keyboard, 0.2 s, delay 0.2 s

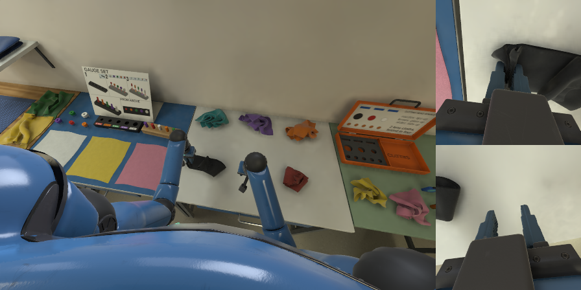R 138 732 294, 4 98 20, 97 2 -26, 39. L -158 828 415, 9 100 -1, 98 -9 -18, 15. Base. Head 10 58. Camera 1644, 0 85 53, 100 0 0

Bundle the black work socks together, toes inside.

L> d4 s1 x8
